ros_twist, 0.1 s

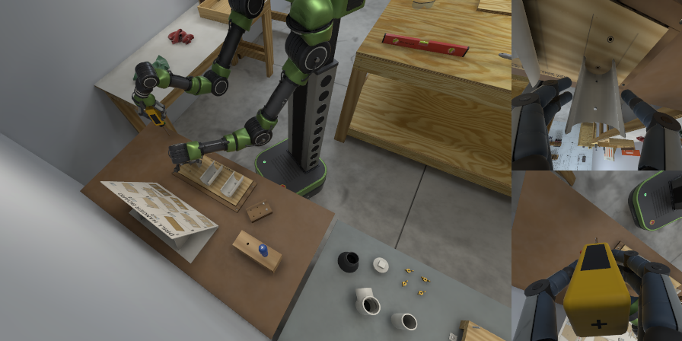R 664 -141 1093, -1 0 -100, -92 39 1, 35, tips 0 -26 144, 12 26 146, -12 27 146. L 609 42 934, -33 -29 -90, 66 -75 0, 71, tips 0 45 145, 12 -44 147, -12 -43 147. Base. Camera 565 839 1907, -16 -49 -86, -87 49 -11

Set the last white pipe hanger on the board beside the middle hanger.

right_twist: {linear: {x: 0.000, y: 0.000, z: 0.000}, angular: {x: 0.00, y: 0.00, z: 0.00}}
right_gripper: {position: 0.020}
right_thumb: {thumb_x: 0.000, thumb_y: 0.000, thumb_z: 0.000}
right_index: {index_x: 0.000, index_y: 0.000, index_z: 0.000}
right_middle: {middle_x: 0.000, middle_y: 0.000, middle_z: 0.000}
left_twist: {linear: {x: 0.010, y: 0.007, z: -0.002}, angular: {x: -0.57, y: 0.64, z: -0.01}}
left_gripper: {position: 0.072}
left_thumb: {thumb_x: 0.000, thumb_y: 0.000, thumb_z: 0.000}
left_index: {index_x: 0.000, index_y: 0.000, index_z: 0.000}
left_middle: {middle_x: 0.000, middle_y: 0.000, middle_z: 0.000}
cmd_vel: {linear: {x: 0.000, y: 0.000}, angular: {z: 0.00}}
